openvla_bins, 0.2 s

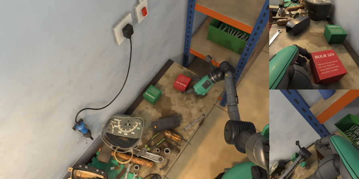R 642 -125 1016, -85 50 14, -38 -79 48, 96, tips 15 -12 123, 21 106 124, 4 106 125, -13 107 122, -28 104 102. L 272 -17 1279, -47 2 88, 53 -79 30, 42, tips 15 -9 125, 15 -88 126, 6 -44 68, -10 -40 61, -21 -39 55. Camera 1165, -12 -46 -88

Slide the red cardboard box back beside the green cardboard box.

128 128 128 128 128 128 255 128 128 128 128 128 128 128 128 128 128 128 128 128 128 128 101 118 137 129 133 138 72 128 128 128 128 128 128 128 128 127 128 128 127 127 128 127
